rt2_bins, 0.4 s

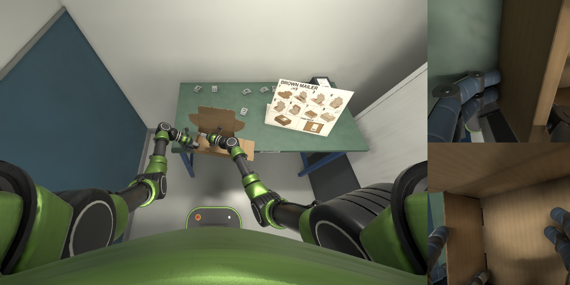R 587 40 54, 52 35 -78, -16 -85 -50, 113, tips 0 -67 146, 12 66 147, -12 61 148. L 529 127 18, -1 -36 -93, -17 -92 36, 6, tips 0 17 142, 12 -6 146, -12 -6 146. Base. Head 0 62. Camera 94 -1 913, 47 0 -88, 0 -100 0

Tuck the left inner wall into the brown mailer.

0 128 122 124 110 130 128 14 128 128 128 128 128 128 128 132 126 128 128 128 128 128 128 255 128 128 128 128 127 128 128 128 128 128 128 128 128 128
